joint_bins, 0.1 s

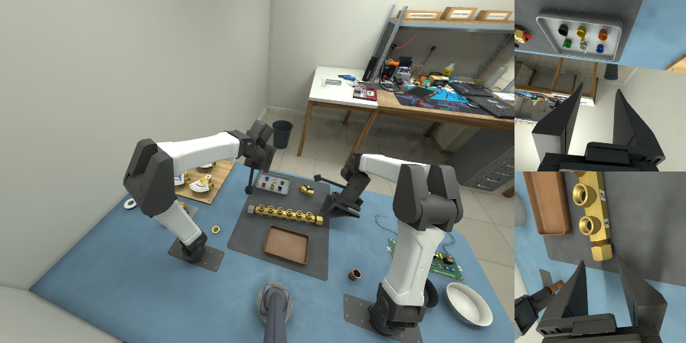R joints 15 32 90 84 68 96, 330 -118 50, -49 25 -83, 87 13 -47, 48. L joints 25 -5 112 33 101 13, 406 163 134, 65 -9 -76, 13 99 0, 50. Camera -83 24 645, 66 21 -72, 30 -95 0

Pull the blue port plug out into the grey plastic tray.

122 113 129 129 127 122 164 128 128 128 128 128 128 170
